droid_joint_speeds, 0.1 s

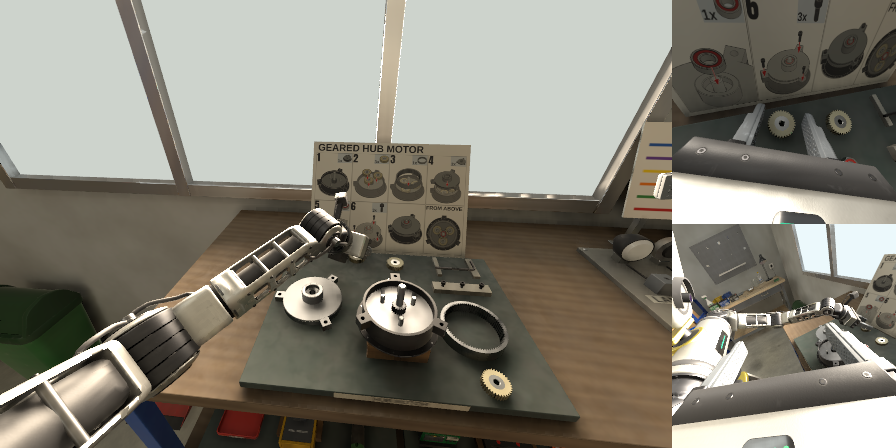R joints 17 59 33 124 -43 81 -16, 296 -231 368, 21 96 -19, 96 -24 -13, 110. L joints 57 8 -51 66 -149 55 19, 673 10 53, 69 -31 -66, -41 -91 0, 52. Torso joints 404. Base. Camera 130 9 441, 86 8 -51, 10 -100 0

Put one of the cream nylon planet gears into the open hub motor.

[0.00, 0.00, 0.00, 0.00, 0.00, 0.00, 0.00, 0.00, -0.06, 0.00, -0.02, -0.07, -0.01, -0.11, -0.02, 0.52, 0.000, 0.000, 0.000, 0.00]
